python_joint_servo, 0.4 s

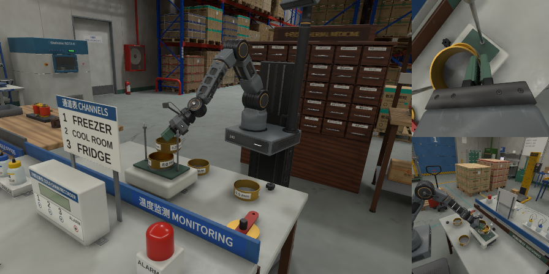R joints 1 31 112 -109 22 -50, 608 -72 194, 65 -36 -67, -48 -88 0, 7. Torso joints 513. Base. Camera 1231 818 546, -67 -68 -31, -72 69 3
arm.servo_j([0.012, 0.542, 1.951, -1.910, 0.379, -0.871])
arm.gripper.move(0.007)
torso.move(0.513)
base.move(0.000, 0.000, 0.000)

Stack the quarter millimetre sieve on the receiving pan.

arm.servo_j([0.014, 0.647, 1.806, -1.821, 0.371, -0.959])
arm.gripper.move(0.000)
base.move(0.000, 0.000, 0.001)
